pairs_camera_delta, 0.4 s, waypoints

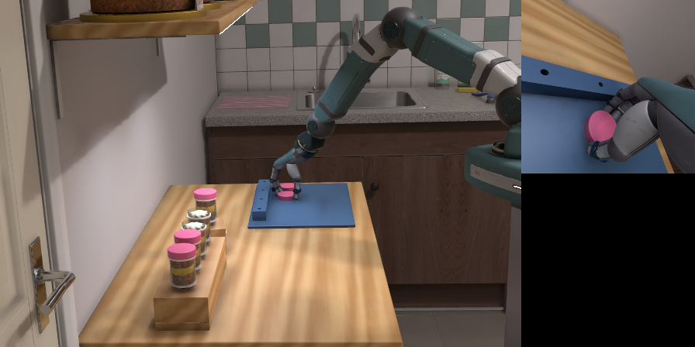R 73 55 2152, 3 96 26, -73 -15 67, 47, tips 15 16 124, 21 78 125, 4 77 125. Base. Camera 643, -3 -96 -26

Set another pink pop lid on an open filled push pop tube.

position x=-5 y=-29 z=-22 rotation rx=+0.0 ry=-1.0 rz=-0.2 grip=-15 thumb thumb_x=+0 thumb_y=+8 thumb_z=-1 index index_x=+0 index_y=-6 index_z=-1 middle middle_x=+0 middle_y=-3 middle_z=-1 | base forward=+0 left=+0 turn_left=+0.0
